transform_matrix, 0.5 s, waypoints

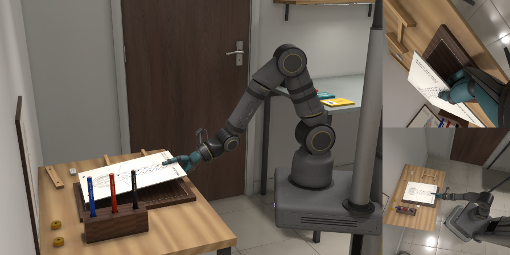R 522 137 78, 84 50 21, 21 6 -98, 0, tips 13 34 104, 18 45 104, 4 45 105. Base. Camera 227 1307 613, 17 -93 -32, -99 -17 -1
matrix: 0.500 0.207 0.841 0.522 -0.864 0.058 0.500 0.137 0.055 -0.977 0.207 0.078; gripper: 0.000; thumb: 0.013 0.034 0.104; index: 0.018 0.045 0.104; middle: 0.004 0.045 0.105
base: 0.000 0.000 0.000

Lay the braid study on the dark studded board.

matrix: 0.494 0.200 0.846 0.521 -0.869 0.087 0.487 0.137 0.024 -0.976 0.217 0.068; thumb: 0.013 0.049 0.098; index: 0.017 0.038 0.101; middle: 0.004 0.041 0.103
